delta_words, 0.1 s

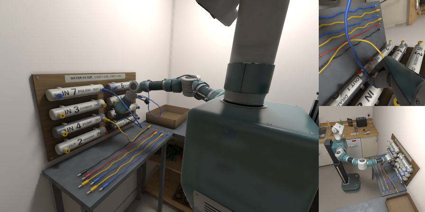R -232 321 874, -35 75 56, -44 40 -80, 0, tips 18 39 125, 17 52 126, 7 45 63, -10 43 56, -22 42 51. Base. Camera 505, 1 27 96, 100 -5 0

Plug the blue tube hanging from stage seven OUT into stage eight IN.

R left 7 up 2 away 3 tipleft 1 open 1t501532485i505470484m500500500r500500500l500500500
